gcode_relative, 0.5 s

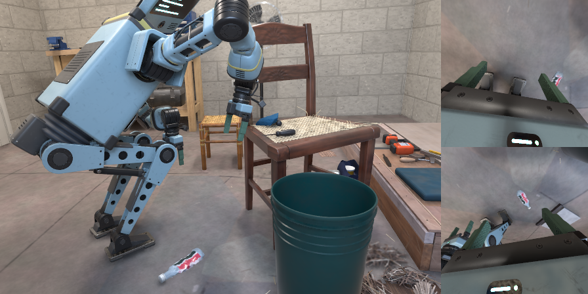R 373 -379 481, -27 9 -96, -24 -97 -3, 110. L 298 -28 308, 0 0 -100, 0 -100 0, 110. Camera -337 -1236 782, 57 76 -30, 79 -61 -5

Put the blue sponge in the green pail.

T1 G91 G1 X98.0 Y-0.8 Z55.1 A1.0 B0.3 C-7.6 S110.0
